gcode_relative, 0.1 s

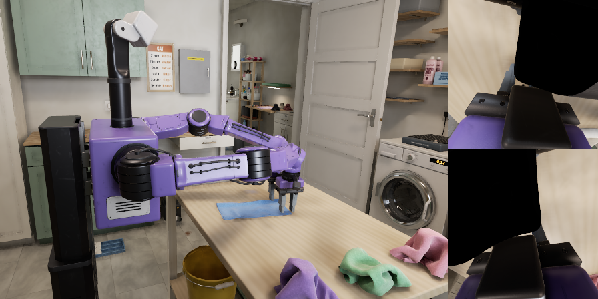R 626 -47 861, 1 6 -100, 99 -15 0, 32. L 643 57 863, -1 -5 -100, -99 15 0, 32. Base. Camera -8 -959 1357, 37 90 -24, 93 -37 2

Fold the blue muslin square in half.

T1 G91 G1 X0.3 Y0.0 Z-0.5
